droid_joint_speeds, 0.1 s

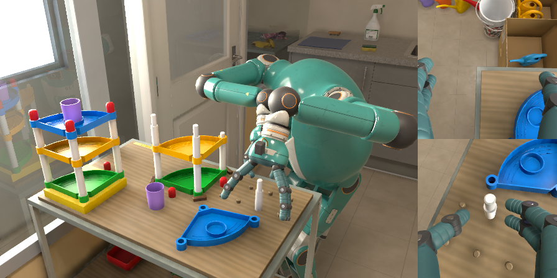R joints 113 10 -68 100 57 -73 149, 370 279 130, 35 55 -76, 84 -54 0, 43, tips 0 -31 145, 12 30 147, -12 30 147. L joints 77 102 -37 96 -103 86 -37, 538 539 241, 46 33 -82, 57 -82 0, 126, tips 0 75 145, 12 -74 147, -12 -74 147. Torso joints 427. Base. Camera 891 1166 759, -33 -83 -45, -93 38 -2

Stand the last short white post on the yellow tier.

[-0.22, -0.14, -0.19, -0.20, -0.25, 0.18, -0.05, 0.72, 0.000, 0.023, 0.000, 0.000, -0.021, 0.000, 0.000, -0.021, 0.000, 0.00, 0.01, 0.00, 0.01, 0.01, 0.00, 0.01, 0.00, 0.000, 0.000, 0.000, 0.000, 0.000, 0.000, 0.000, 0.000, 0.000, 0.000, 0.000, 0.000, 0.00]
